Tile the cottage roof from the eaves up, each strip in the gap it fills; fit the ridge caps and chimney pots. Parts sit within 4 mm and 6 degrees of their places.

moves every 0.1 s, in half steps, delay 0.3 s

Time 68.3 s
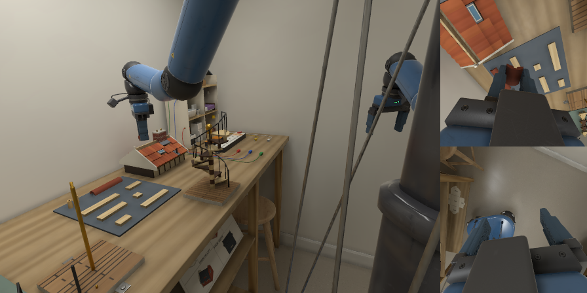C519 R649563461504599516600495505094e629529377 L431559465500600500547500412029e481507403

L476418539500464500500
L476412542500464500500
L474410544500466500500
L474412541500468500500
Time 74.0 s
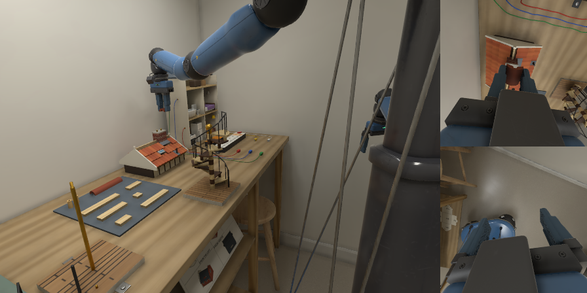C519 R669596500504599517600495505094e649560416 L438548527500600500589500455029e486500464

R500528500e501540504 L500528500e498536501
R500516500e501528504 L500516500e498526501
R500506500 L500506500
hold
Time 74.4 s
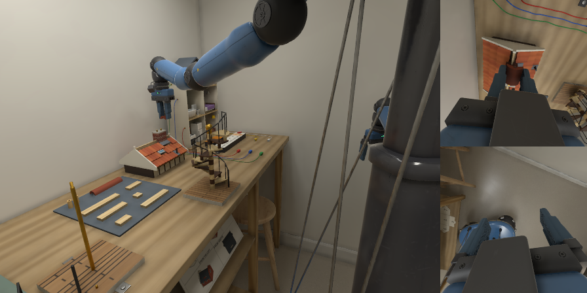C519 R669605500504599517600495505094e649569416 L439556527500600500589500455029e486509464

hold
hold
hold
L500524497
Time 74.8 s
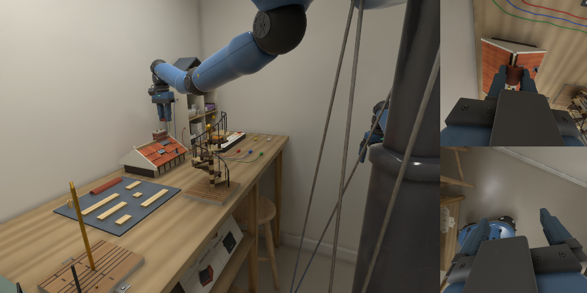C519 R669607500504598517600495505094e649572416 L438558527500600500589500455029e486512464

L499546496
L499552496
L499546498
L500530500
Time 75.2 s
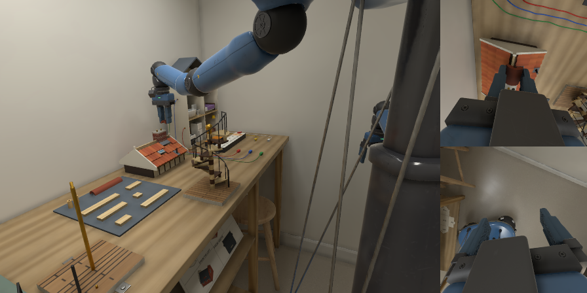C519 R669607500504599517600495505094e649572416 L439562527500600499589500455029e486513464

L500508500
hold
hold
L499510498
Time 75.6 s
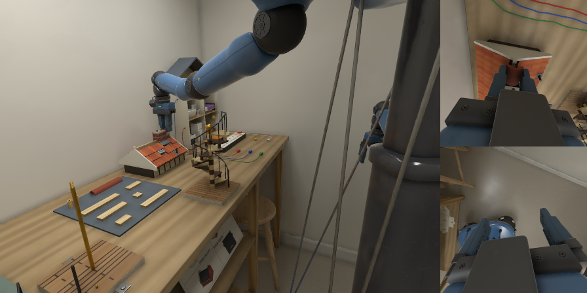C519 R669607500504599517600495505094e649572416 L438570527500600500589500455029e487516463

L497520497502500499500
L496518493
L496514493
L499514496
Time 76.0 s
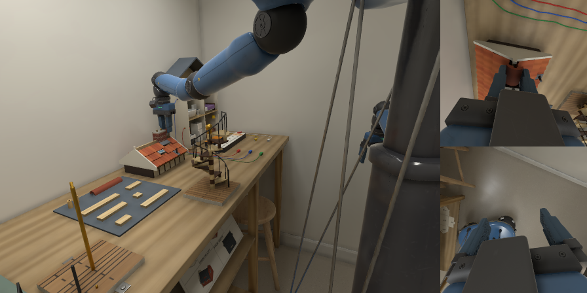C519 R669607500504599517600495505094e649572416 L438572526500600500589500455029e487516463

L500518497
L500518500
L500516500
hold
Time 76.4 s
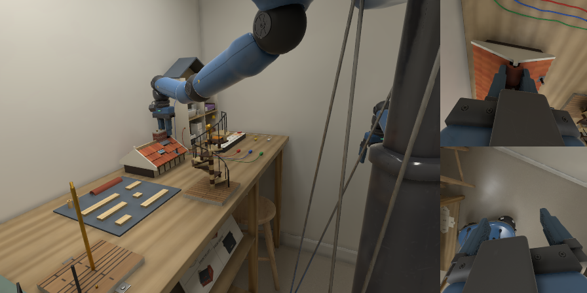C519 R669607500504599517600495505094e649572416 L438575526500600501589500455029e487518462

hold
L500500500
hold
hold
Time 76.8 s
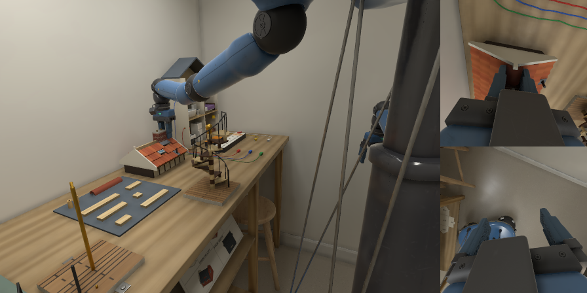C519 R669607500504599517600495505094e649572416 L438578526500600500589500455029e487517462

L500500500500502500510
L502500499500500500507
L502500499500500500500
hold
